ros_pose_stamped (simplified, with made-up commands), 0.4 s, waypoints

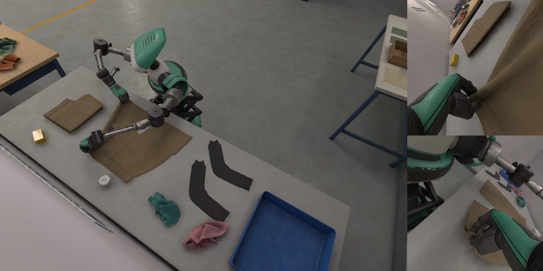R 394 -17 61, 0 2 -100, -31 95 2, 4, tips 16 40 122, 21 60 125, 4 59 124, -12 57 122, -27 59 109. L 746 214 39, 21 4 -98, -30 95 -3, 4, tips 16 -40 122, 21 -59 124, 4 -59 124, -13 -56 122, -28 -57 109. Base. Camera 709 1108 1161, -41 -40 -82, -75 66 5
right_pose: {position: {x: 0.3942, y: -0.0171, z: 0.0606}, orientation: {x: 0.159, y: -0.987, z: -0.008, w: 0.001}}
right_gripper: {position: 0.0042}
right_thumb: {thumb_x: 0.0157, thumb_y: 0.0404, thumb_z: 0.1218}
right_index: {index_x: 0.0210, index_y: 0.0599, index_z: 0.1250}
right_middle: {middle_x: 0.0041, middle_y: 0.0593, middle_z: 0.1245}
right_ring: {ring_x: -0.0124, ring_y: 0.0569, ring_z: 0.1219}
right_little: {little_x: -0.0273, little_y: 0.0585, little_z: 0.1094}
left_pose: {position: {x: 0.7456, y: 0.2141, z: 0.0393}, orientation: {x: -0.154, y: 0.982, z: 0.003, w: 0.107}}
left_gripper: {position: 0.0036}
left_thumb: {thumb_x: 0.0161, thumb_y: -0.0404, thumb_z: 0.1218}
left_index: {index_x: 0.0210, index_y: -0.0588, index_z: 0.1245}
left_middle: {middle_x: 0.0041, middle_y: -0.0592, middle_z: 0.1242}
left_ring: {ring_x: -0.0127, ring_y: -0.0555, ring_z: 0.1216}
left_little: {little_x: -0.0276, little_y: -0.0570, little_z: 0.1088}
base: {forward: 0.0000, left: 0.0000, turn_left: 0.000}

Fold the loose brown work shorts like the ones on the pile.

right_pose: {position: {x: 0.3875, y: 0.0015, z: 0.1043}, orientation: {x: 0.159, y: -0.987, z: -0.008, w: 0.001}}
right_gripper: {position: 0.0000}
right_thumb: {thumb_x: 0.0159, thumb_y: 0.0470, thumb_z: 0.1197}
right_index: {index_x: 0.0211, index_y: 0.0530, index_z: 0.1230}
right_middle: {middle_x: 0.0041, middle_y: 0.0576, middle_z: 0.1238}
right_ring: {ring_x: -0.0123, ring_y: 0.0565, ring_z: 0.1218}
right_little: {little_x: -0.0272, little_y: 0.0585, little_z: 0.1095}
left_pose: {position: {x: 0.7432, y: 0.2178, z: 0.0515}, orientation: {x: -0.154, y: 0.982, z: 0.003, w: 0.107}}
left_gripper: {position: 0.0000}
left_thumb: {thumb_x: 0.0167, thumb_y: -0.0464, thumb_z: 0.1198}
left_index: {index_x: 0.0207, index_y: -0.0532, index_z: 0.1226}
left_middle: {middle_x: 0.0042, middle_y: -0.0573, middle_z: 0.1234}
left_ring: {ring_x: -0.0127, ring_y: -0.0552, ring_z: 0.1216}
